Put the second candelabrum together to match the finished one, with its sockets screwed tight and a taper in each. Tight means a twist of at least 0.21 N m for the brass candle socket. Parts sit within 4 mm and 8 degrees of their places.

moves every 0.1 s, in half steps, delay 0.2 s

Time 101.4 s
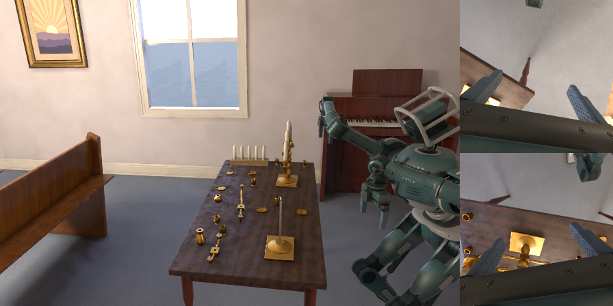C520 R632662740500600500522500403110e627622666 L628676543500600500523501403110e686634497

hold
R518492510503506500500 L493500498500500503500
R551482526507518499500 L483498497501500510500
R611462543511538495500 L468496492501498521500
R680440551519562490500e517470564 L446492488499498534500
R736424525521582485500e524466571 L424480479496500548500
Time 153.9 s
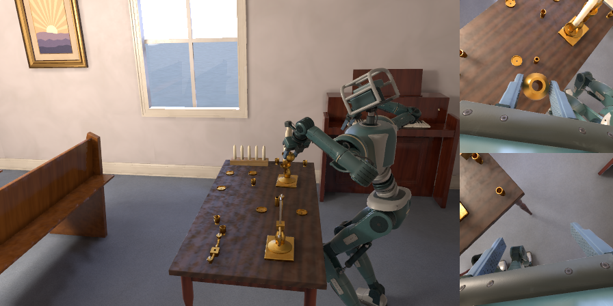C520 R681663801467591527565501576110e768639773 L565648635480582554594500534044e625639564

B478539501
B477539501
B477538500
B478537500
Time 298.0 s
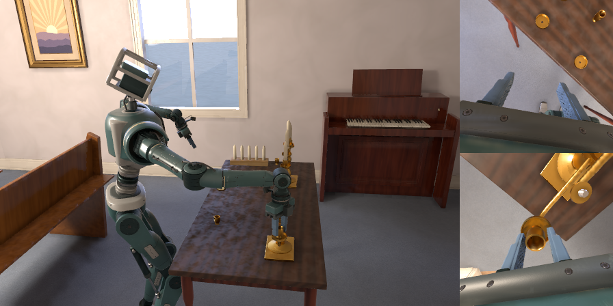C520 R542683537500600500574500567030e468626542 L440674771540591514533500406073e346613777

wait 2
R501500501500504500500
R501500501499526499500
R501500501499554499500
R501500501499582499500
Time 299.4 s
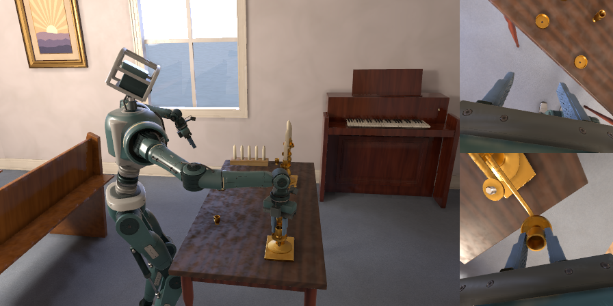C520 R542683537501600501571500430029e467626541 L440674771540591514533500406073e346613777

R504500501497610500500
R503500500497610500500
R503500500497610500500
R503500500497610500500
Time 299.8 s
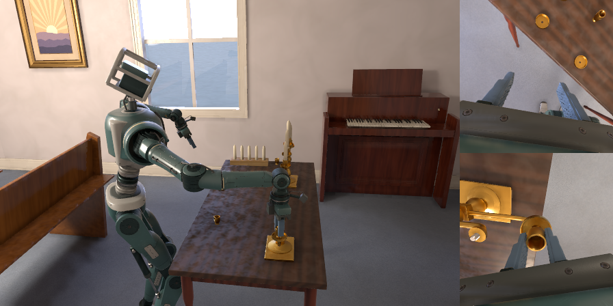C520 R542683537500600500497501400029e467627542 L440674771540591514533500406073e346613777

R503500500497610500500
R503500500497610500500e504496501
R503500500496610501500
R503500500496610501500
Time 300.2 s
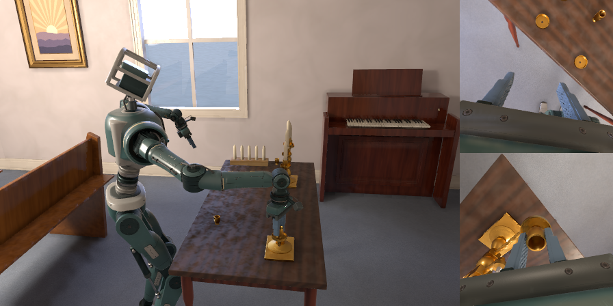C520 R542683537501600501418501443029e467627541 L440674771540591514533500406073e346613777

R501500499496610501500
R501500499497610503500
R501500499497612503500
R501500499497612503500
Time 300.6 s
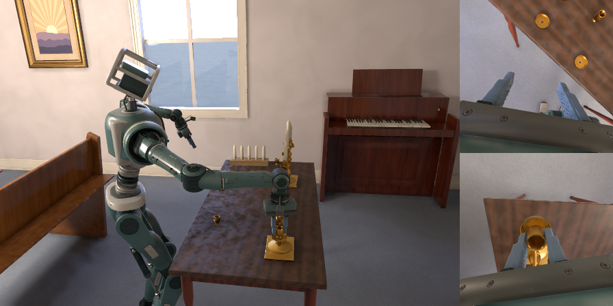C520 R542683537501600501401501512029e467627542 L440674771540591514533500406073e346612777

R500500500497606503500
R500500500497588503500
R500500500497568503500
R500500500499558501500
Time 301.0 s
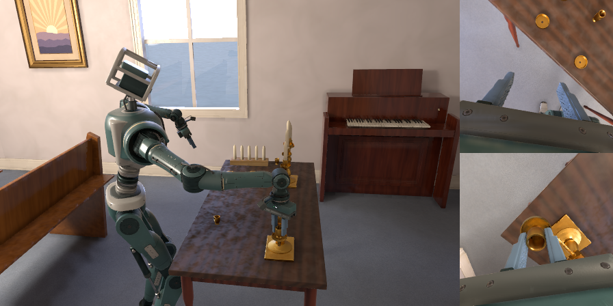C520 R542683537501600501440500580029e467628542 L440674771540591514533500406073e346612777

R500500500499552501500
R500500500499532501500
R500500500499512501500
hold
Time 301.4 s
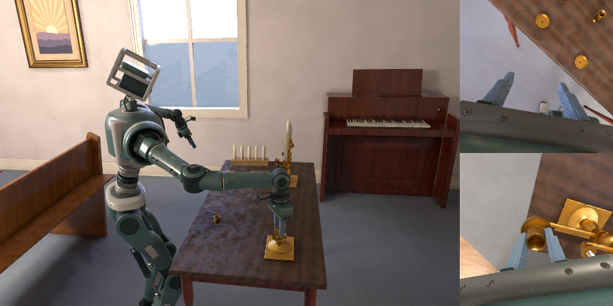C520 R542683537501600500477500597029e467628542 L440674771540591514533500406073e346612777

hold
R500500500499500501510
hold
hold
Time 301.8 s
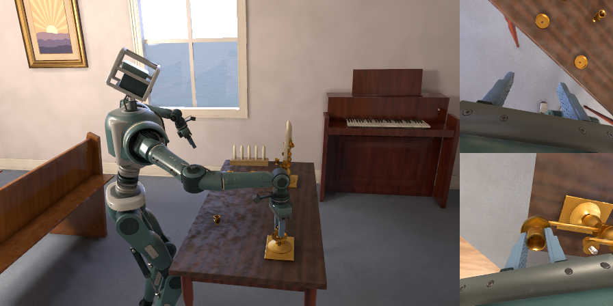C520 R542683537501600500479500598031e467628542 L440674771540591514533500406073e346612777

hold
R500500500499494501500
R500500500500472500500
R500500500501446501500
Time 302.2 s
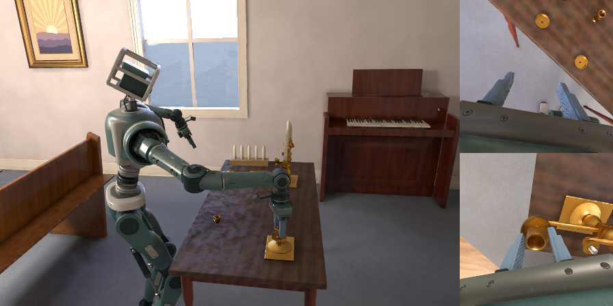C520 R542683537500600500477500597039e467628542 L440674771539591514533500406073e346612777

R499500499501420501500
R500500500500400500500
R500500500500392500500
R500500500501392501500
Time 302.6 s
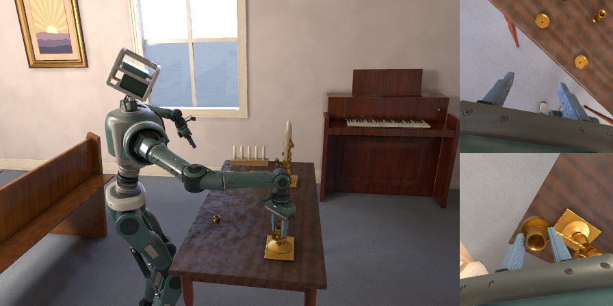C520 R542683537500600500421500562039e467628542 L440674771539591514533500406073e346612777

R500500500501392501500
R500500500501390501500
R500500500501390499500
R500500500501392499500
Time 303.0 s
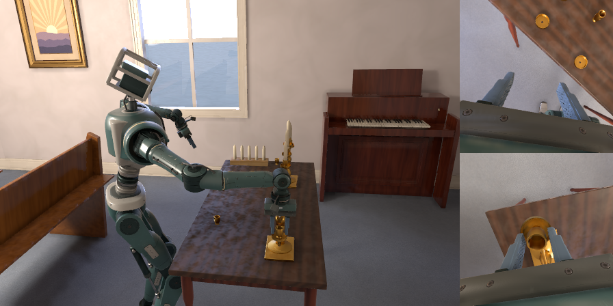C520 R542683537500600500401500483039e467627542 L440674771539591514533500406073e346612777

R500500500501392501500
R500500500501390501500
R500500500500390500500
R500498500500390500500
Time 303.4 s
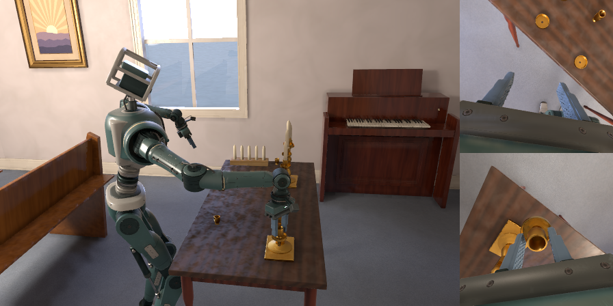C520 R542683537500600500437500422039e467627542 L440674771539591514533500406073e346612777

R500498500501392501500
R500500500501392501500
R500502500501392501500
R500500500503390500500
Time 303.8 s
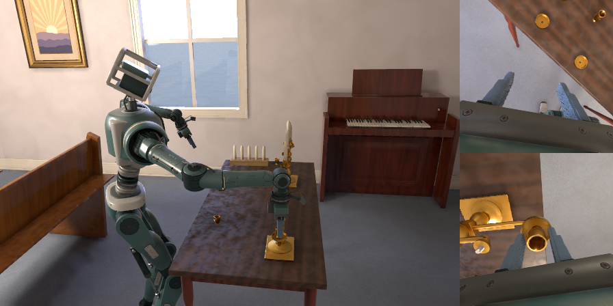C520 R542683537500600500515500401039e467626542 L440674771539591514533500406073e346612777

R500500500503390500500
R499500499500390500500
R500500500500392500500
R500500500501396501500
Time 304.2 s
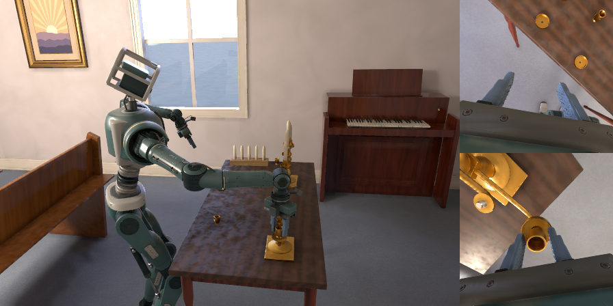C520 R542683537500600500583500445039e467626542 L440674771539591514533500406073e346612777

R500500500501420501500
R500500500500444500500
R501500499500456500500
R500500500500462500500
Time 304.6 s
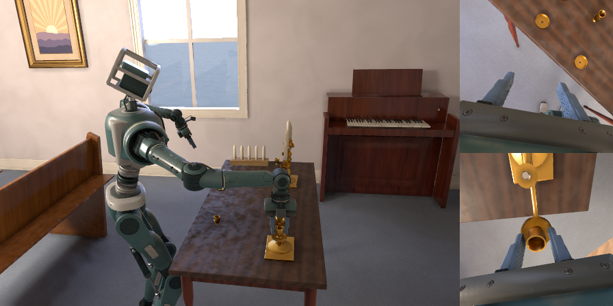C520 R542683537500600499600500503039e467626542 L440674771539591514533500406073e346612777

R500500500500478500500
R500500500
hold
hold
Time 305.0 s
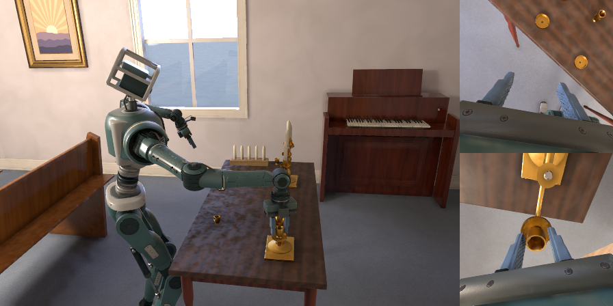C520 R542683537500600499598500521039e467626542 L440674771539591514533500406073e346612777

R500500500500500500461
hold
hold
hold
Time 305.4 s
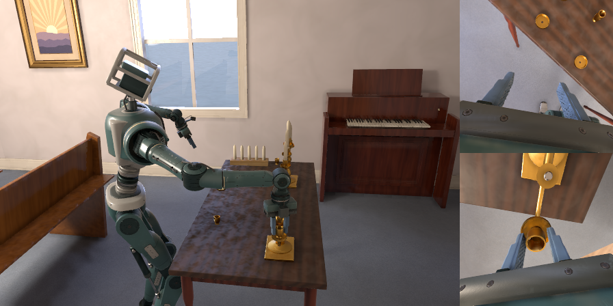C520 R542683537500600499598500521030e467626542 L440674771540591514533500406073e346612777

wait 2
R501500499501504501500
R503500500500526500500
R503500500500554500500
R501500499500582500500
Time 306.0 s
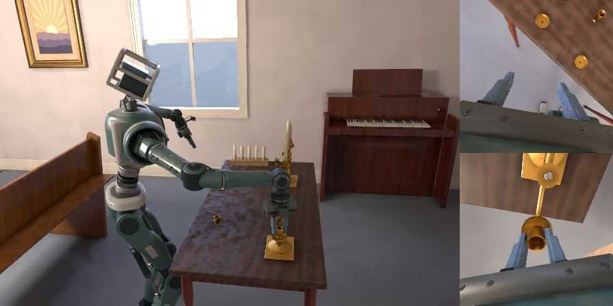C520 R542683537500600499598500518029e467626542 L440674771540591514533500406073e346612777

R500500500500602500500
R500500500499610499500
R500500500499610499500
R500500500497610500500
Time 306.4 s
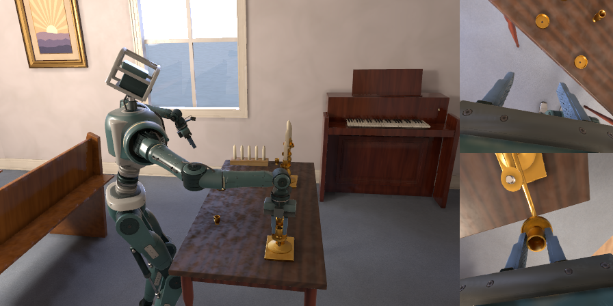C520 R542683537500600500589500454029e467626542 L440674771539591514533500406073e346612777

R500500500497610500500
R500500500497608500500
R500500500497608500500
R500500500497610500500
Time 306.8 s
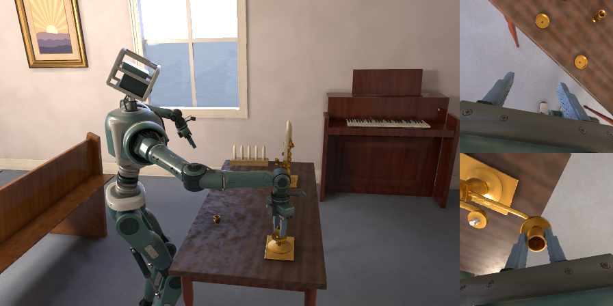C520 R542683537500600501526501403029e467627542 L440674771539591514533500406073e346612777

R500500500497610500500
R500500500497610500500
R500500500496610501500
R500500500496608501500
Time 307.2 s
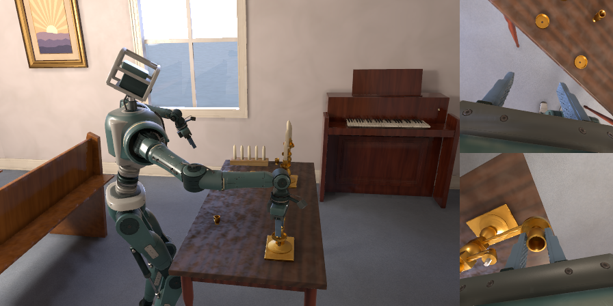C520 R542683537501600501446501416029e467627542 L440674771540591514533500406073e346612777

R501500501496608501500e501494501
R501500501496604501500
R501500501497594503500
R501500501497568503500
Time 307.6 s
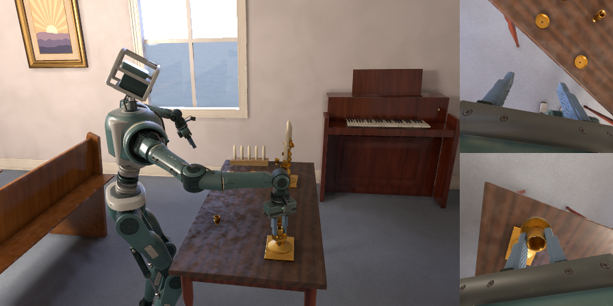C520 R542683537501600501402501482029e467627541 L440674771540591514533500406073e346613777

R501500501497544503500
R501500501497534503500
R501500501499532501500
R501500501499532501500
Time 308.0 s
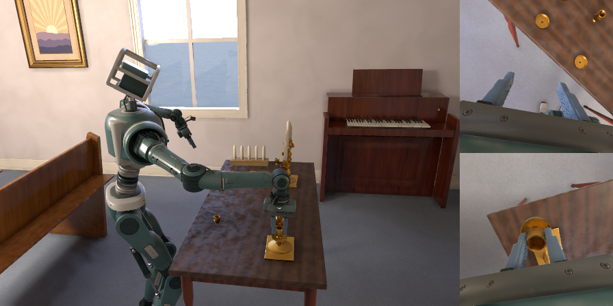C520 R542683537501600501404501529029e467627541 L440674771540591514533500406073e346613777

R501500501499532501500
R501500501499532501500
R501500501499532501500
R501500501499532501500
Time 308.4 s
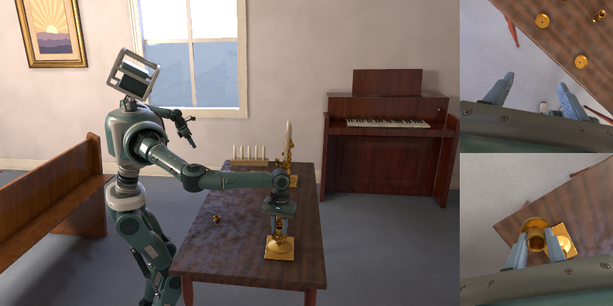C520 R542683537501600501416501554029e467627541 L440674771540591514533500406073e346613777

R501500501499530501500
R501500501499524501500
R501500501499516501500
R500500500500494500500
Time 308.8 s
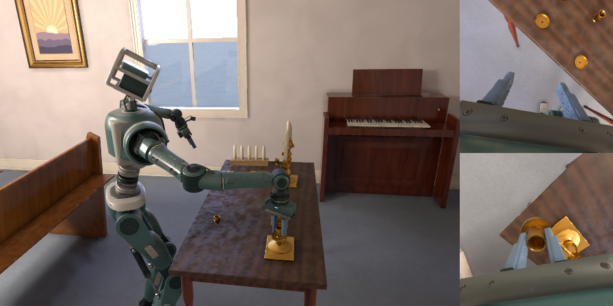C520 R542683537501600500427500569029e467627541 L440674771540591514533500406073e346613777

hold
hold
hold
hold
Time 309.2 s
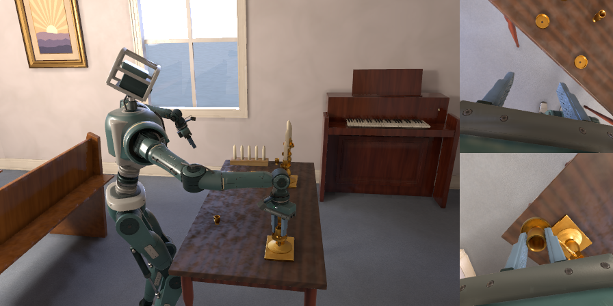C520 R542683537501600500427501569029e467627541 L440674771539591514533500406073e346613777

R500500500500496500540
R500500500500496500540
R500500500500498500540
R500500500500498500532
hold
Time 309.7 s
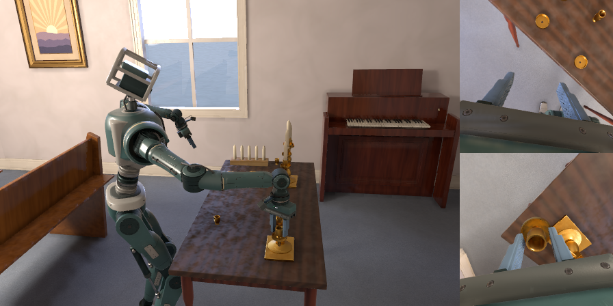C520 R542684537501600500426501568051e467627541 L440674771539591514533500406073e346613777

hold
hold
hold
hold
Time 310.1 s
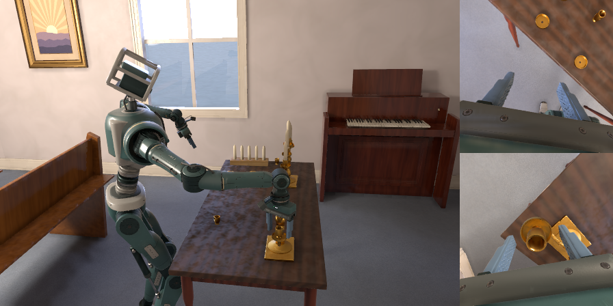C520 R542684537501600500426501567074e467627541 L440674771539591514533500406073e346613777

hold
R500492500
R500480500
R493464510500496500500
R478450527500488500500
R461456549500480500500
R445480570500472500500
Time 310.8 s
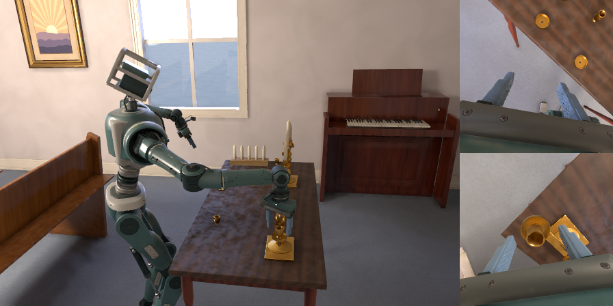C520 R540676540501600500423501564074e464625539 L440674771539591514533500406073e346613777

R435498580501466501500
R432504582501464501500
R434504584501464501500
R435504585501464501500
